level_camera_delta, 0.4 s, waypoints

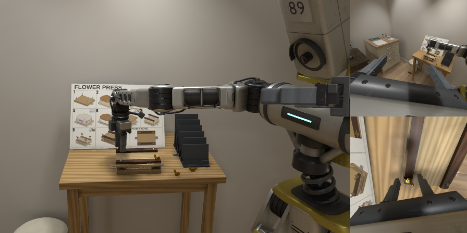R -194 512 1219, 0 100 0, 52 0 -86, 46. L 170 103 457, -74 20 64, 67 20 72, 110. Base. Camera 576, 2 29 96, 100 -5 0

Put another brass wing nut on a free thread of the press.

R500489500500501500500 L500500500 B500500500
